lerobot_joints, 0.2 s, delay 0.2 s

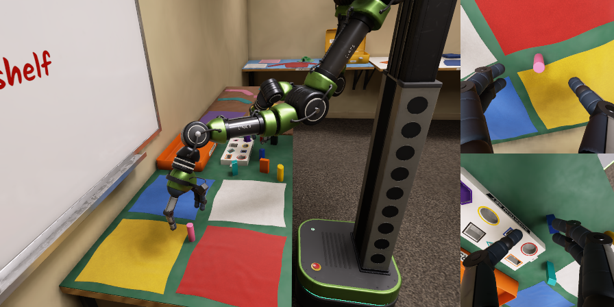R joints -44 6 96 -40 -93 -105, 441 28 99, 0 0 -100, -80 60 0, 42, tips 0 -30 145, 12 29 147, -12 29 147. L joints 30 28 63 -25 -59 -139, 593 565 94, 0 0 -100, 43 90 0, 90, tips 0 55 145, 12 -53 147, -12 -53 147. Torso joints 719. Base. Camera 314 1162 614, 20 -87 -46, -98 -20 -6
{"right_j1.pos": -43.8, "right_j2.pos": 5.9, "right_j3.pos": 95.6, "right_j4.pos": -39.5, "right_j5.pos": -92.9, "right_j6.pos": -104.7, "right_grip.pos": 33, "right_thumb_x.pos": 0.0, "right_thumb_y.pos": -29.9, "right_thumb_z.pos": 145.0, "right_index_x.pos": 11.5, "right_index_y.pos": 28.7, "right_index_z.pos": 146.7, "right_middle_x.pos": -11.5, "right_middle_y.pos": 29.1, "right_middle_z.pos": 146.9, "left_j1.pos": 30.2, "left_j2.pos": 28.5, "left_j3.pos": 62.7, "left_j4.pos": -25.0, "left_j5.pos": -58.8, "left_j6.pos": -138.7, "left_grip.pos": 72, "left_thumb_x.pos": 0.0, "left_thumb_y.pos": 54.5, "left_thumb_z.pos": 145.1, "left_index_x.pos": 11.5, "left_index_y.pos": -52.9, "left_index_z.pos": 146.8, "left_middle_x.pos": -11.5, "left_middle_y.pos": -52.9, "left_middle_z.pos": 146.8, "t1.pos": 719.1, "forward.pos": 0.0, "left.pos": 0.0, "turn_left.pos": 0.0}

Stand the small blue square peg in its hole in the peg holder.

{"right_j1.pos": -47.8, "right_j2.pos": 6.4, "right_j3.pos": 94.9, "right_j4.pos": -39.4, "right_j5.pos": -92.1, "right_j6.pos": -105.5, "right_grip.pos": 33, "right_thumb_x.pos": 0.0, "right_thumb_y.pos": -29.6, "right_thumb_z.pos": 145.0, "right_index_x.pos": 11.5, "right_index_y.pos": 28.8, "right_index_z.pos": 146.6, "right_middle_x.pos": -11.5, "right_middle_y.pos": 29.2, "right_middle_z.pos": 146.9, "left_j1.pos": 30.2, "left_j2.pos": 28.5, "left_j3.pos": 62.7, "left_j4.pos": -25.0, "left_j5.pos": -58.8, "left_j6.pos": -138.7, "left_grip.pos": 72, "left_thumb_x.pos": 0.0, "left_thumb_y.pos": 54.6, "left_thumb_z.pos": 145.0, "left_index_x.pos": 11.5, "left_index_y.pos": -53.1, "left_index_z.pos": 146.1, "left_middle_x.pos": -11.5, "left_middle_y.pos": -53.1, "left_middle_z.pos": 146.1, "t1.pos": 719.1, "forward.pos": -0.2, "left.pos": -0.1, "turn_left.pos": 0.0}
